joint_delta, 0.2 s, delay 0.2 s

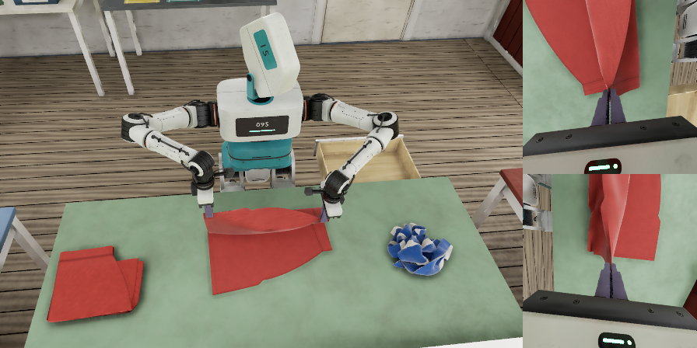R joints 124 44 -108 98 115 -93 -39, 451 -219 1015, -1 0 -100, 100 1 -1, 3. L joints 113 39 -113 96 113 -86 -38, 449 206 921, -14 0 -99, -99 -3 14, 5. Torso joints 303. Base. Camera 1251 -136 2125, -65 8 -75, 11 99 1

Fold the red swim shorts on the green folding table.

R440450489404465535445497 L460468495421515485455495 T501 B500500500
